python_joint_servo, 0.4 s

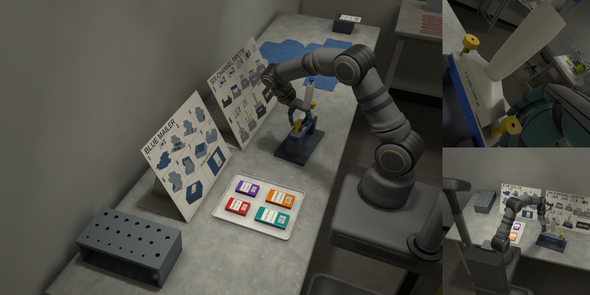R joints 15 35 -10 91 -18 83 144, 378 -218 150, 0 0 -100, -95 -31 0, 23, tips 11 21 105, 21 57 105, 6 57 105. Torso joints 573. Base. Camera 172 975 991, 30 -72 -63, -92 -39 2
arm.servo_j([0.264, 0.607, -0.173, 1.587, -0.321, 1.454, 2.521])
arm.gripper.move(0.023)
arm.move_thumb(0.011, 0.021, 0.105)
arm.move_index(0.021, 0.057, 0.105)
arm.move_middle(0.006, 0.057, 0.105)
torso.move(0.573)
base.move(0.000, 0.000, 0.000)

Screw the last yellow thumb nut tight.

arm.servo_j([0.192, 0.279, -0.144, 2.088, -0.830, 0.883, 2.023])
arm.gripper.move(0.030)
arm.move_thumb(0.013, 0.017, 0.104)
arm.move_index(0.021, 0.060, 0.105)
arm.move_middle(0.005, 0.060, 0.105)
